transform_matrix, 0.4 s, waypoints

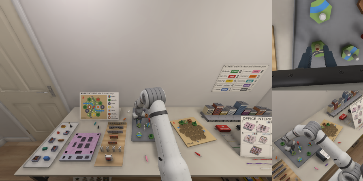R 642 127 46, 0 0 -100, 26 -96 0, 27. Base. Camera 14 150 770, 87 0 -50, 0 -100 0
matrix: 0.964 0.265 0.000 0.642 0.265 -0.964 0.004 0.127 0.001 -0.004 -1.000 0.046; gripper: 0.027
base: 0.000 0.000 0.000

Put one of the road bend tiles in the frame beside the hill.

matrix: 0.964 0.265 0.000 0.641 0.265 -0.964 0.004 0.128 0.001 -0.004 -1.000 0.031
